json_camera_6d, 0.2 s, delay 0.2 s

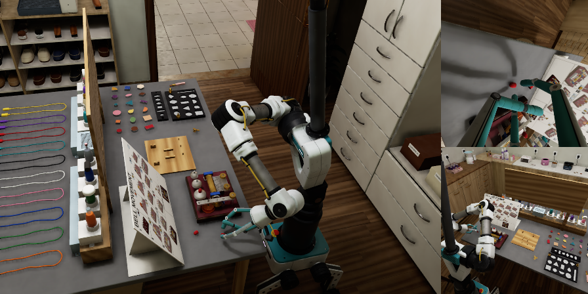R 20 320 1448, -74 46 49, -67 -59 -45, 53, tips 0 54 155, 19 11 200, -19 12 199. Base. Camera 1228, 6 -74 -67
{"arm": {"position": [0.020, 0.320, 1.448], "rotation": [-0.082, 0.662, -0.745, -0.667, -0.592, -0.453], "gripper": 0.053, "thumb": [0.000, 0.054, 0.155], "index": [0.019, 0.011, 0.200], "middle": [-0.019, 0.012, 0.199]}, "base": [0.000, 0.000, 0.000]}

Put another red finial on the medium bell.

{"arm": {"position": [0.020, 0.334, 1.459], "rotation": [-0.103, 0.657, -0.746, -0.662, -0.605, -0.442], "gripper": 0.053, "thumb": [0.000, 0.053, 0.155], "index": [0.019, 0.011, 0.200], "middle": [-0.020, 0.011, 0.199]}, "base": [0.000, 0.000, 0.000]}
